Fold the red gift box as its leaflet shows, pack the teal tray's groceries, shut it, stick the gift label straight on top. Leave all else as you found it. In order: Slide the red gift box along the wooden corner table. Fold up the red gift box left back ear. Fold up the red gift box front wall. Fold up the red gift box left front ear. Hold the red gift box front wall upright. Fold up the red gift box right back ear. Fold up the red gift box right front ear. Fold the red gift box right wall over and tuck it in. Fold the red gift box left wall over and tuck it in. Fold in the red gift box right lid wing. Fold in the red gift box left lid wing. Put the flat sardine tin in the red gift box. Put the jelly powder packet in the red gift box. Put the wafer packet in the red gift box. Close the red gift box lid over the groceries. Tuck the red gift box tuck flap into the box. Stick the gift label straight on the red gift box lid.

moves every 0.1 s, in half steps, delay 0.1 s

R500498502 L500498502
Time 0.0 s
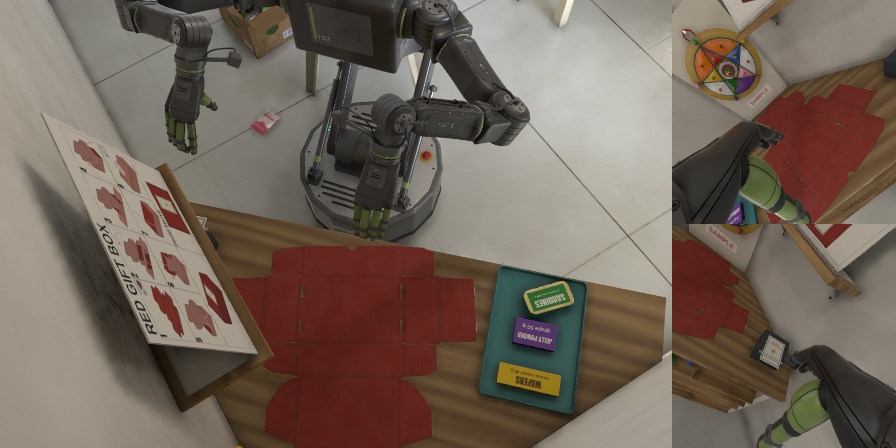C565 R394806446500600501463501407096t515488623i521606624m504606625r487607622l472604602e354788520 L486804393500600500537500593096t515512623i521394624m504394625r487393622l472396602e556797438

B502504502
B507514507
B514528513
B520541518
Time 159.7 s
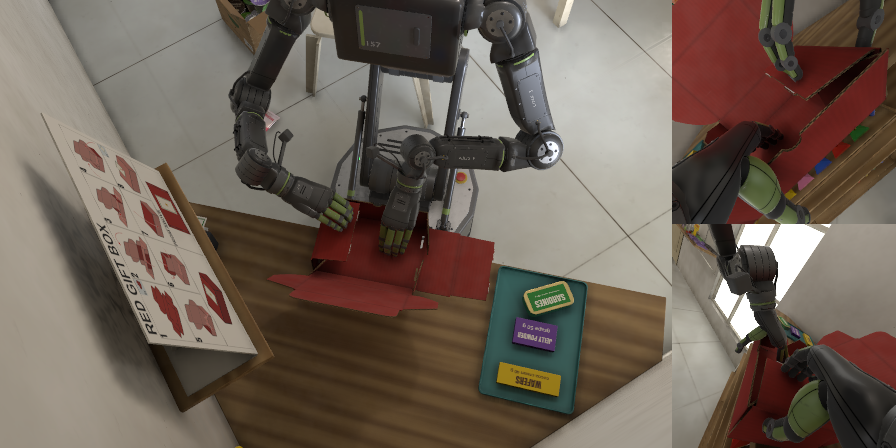C565 R464847412533594493585467459068t515505624i521589625m504588625r487589622l472591609e412839487 L497865407498600495541505591096t516509622i521394624m504393625r487394622l472397603e583838443

L502508502511496495500
L500496502511492495500m501509502
L500486502510492497500
L500476502
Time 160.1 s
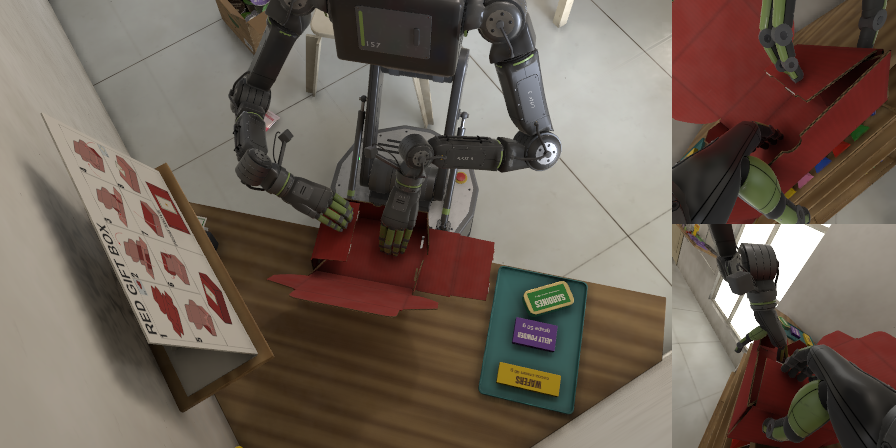C565 R464847412533594494585467459068t515505624i521589625m505588625r487589622l472591609e412839487 L497865408500600497537503593096t516509623i521394624m505398626r487394622l472397603e580838442

L500468504504496498500t500501500m500499499
Rm499500501 L500468504t500503500m499493498
L502468502500498500500t499504500
L504466500500498500500m499495499
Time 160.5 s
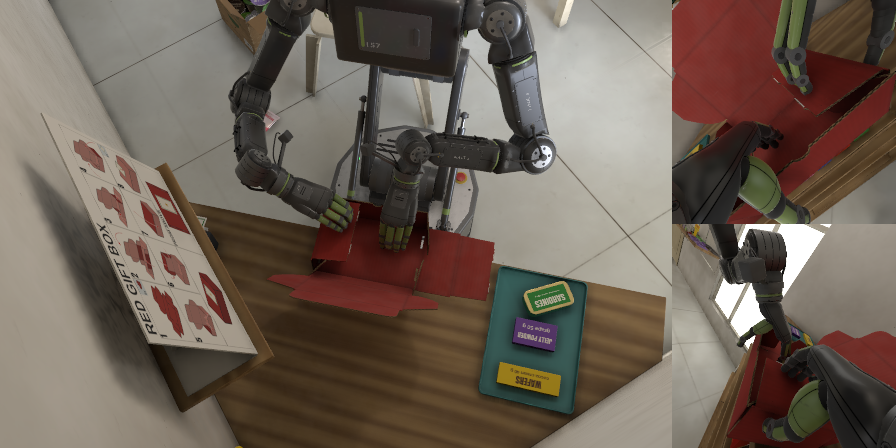C565 R464847411533594494585467459068t515505624i521589625m505588625r487589622l472591609e412839487 L497859408500600500535500594096t516510623i521394624m504397626r487394622l472397603e578837439

Rm498500501 L506458501502494500500e488486481
L508446497504492498500
L511432489504490498500m500499500
Rm499500501 L516428482506488499500
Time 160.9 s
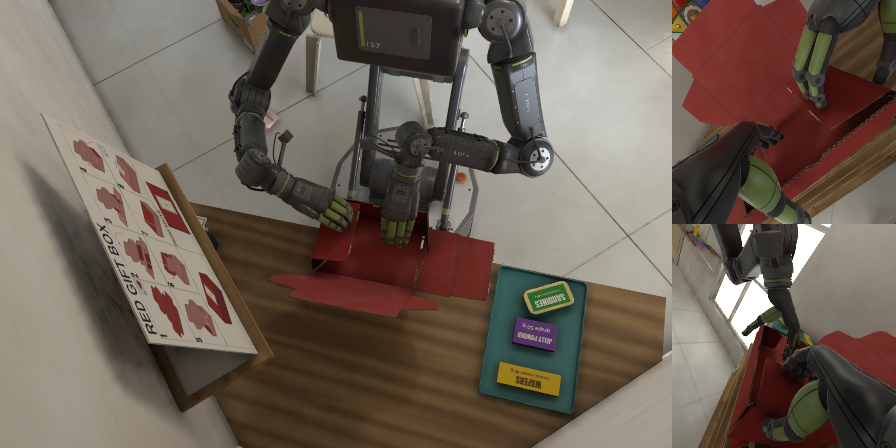C565 R464847411533594494585467459068t515505624i521588625m504588625r487589622l472591609e412839487 L499849407501600502531498595096t515512623i521394624m504394625r487394622l472397603e574834434

L517444472506486499500
L518466460506484499500
L518484440506478499500
L518492423506474499500
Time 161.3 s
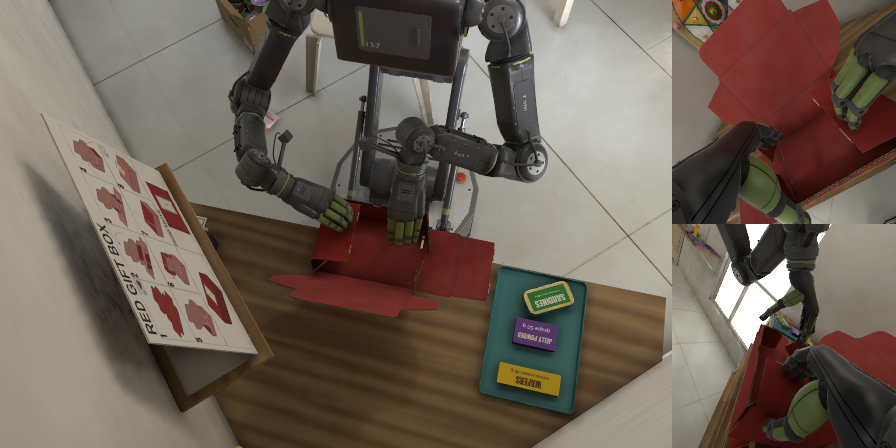C565 R464847411533594494585467459068t515505624i521588625m504589625r487589622l472591609e412839488 L502838400501600506519494598096t515512623i521394624m504394625r487394622l472397603e570829429

L515498411504474498500
L513502413504476500500
L508500447502484500500
L504498484
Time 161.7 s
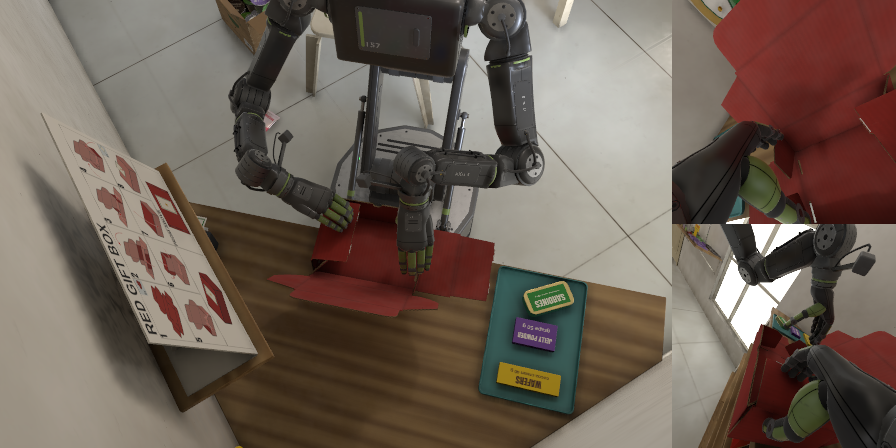C565 R464847411533594494585467459068t515505624i521588625m504588625r487589622l472591609e412839488 L505838382500599511501489599096t515512623i521394624m504394625r487394622l472397603e567825425

hold
L502500502
hold
hold
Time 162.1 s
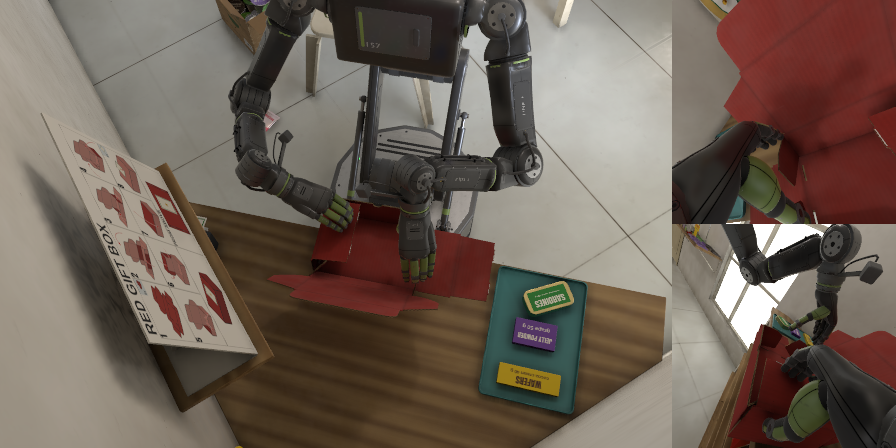C565 R464847411533594494585467459068t515505624i521588625m503589626r487589622l472591609e412839488 L505838381500599511500489599096t515512623i521394624m504394625r487394622l472397603e567825425

Rm500499500 Li500499500
Lt501506498i500493497m500496498r500498499
Lt500514493i500485492m500489494r500492496l499495497
Lt502520487i500481486m500483489r500484490l499488491
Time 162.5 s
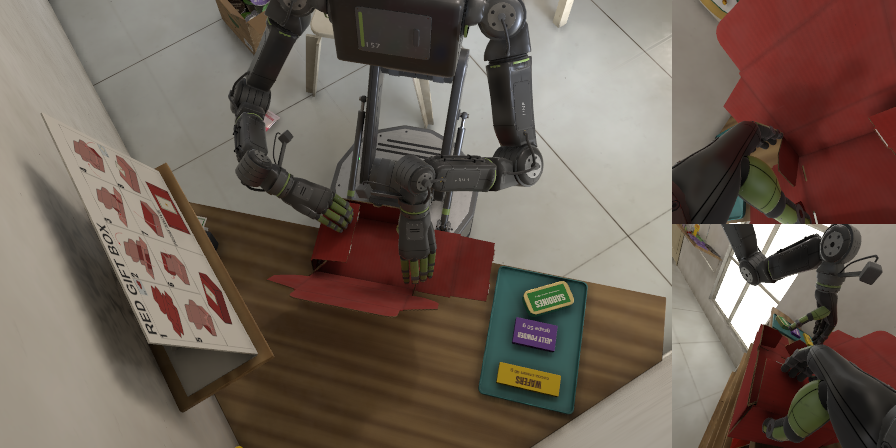C565 R464847411533594494585467459068t515505624i521588625m504589625r487589622l472591609e412839488 L505838381500599511500489599096t515518621i521390622m504390623r487391620l472396602e567825425

Lt502518486i500482487m500484488r500482488l499484487
Lt499511490i500489489l499485486
Lt499506494i500494494m500492493r500493494
Lr500494495
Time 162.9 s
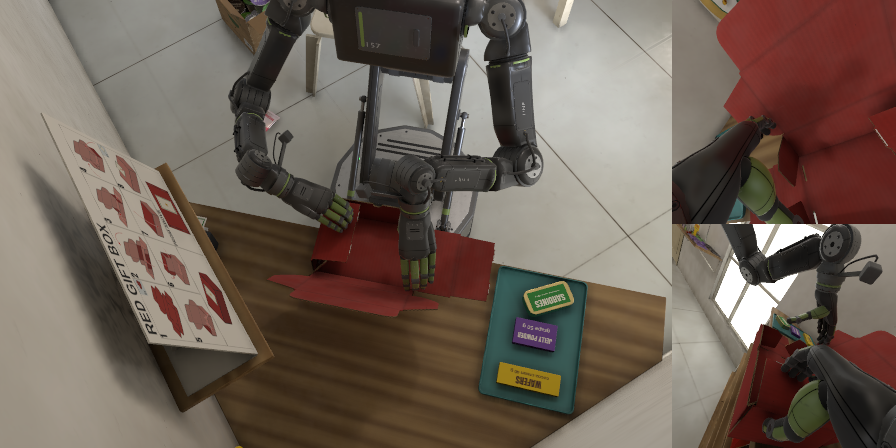C565 R464847411533594494585467459068t515505624i521588625m504589625r487589622l472591609e412839488 L505838381500599511500489599096t515536607i521371608m504373611r487374608l471380589e567825425

Rm500499501 Lt500500499l499496496
L501502510t500499500i500501500m501500500r500498498l499496496
L503510526
L506516537e517514514
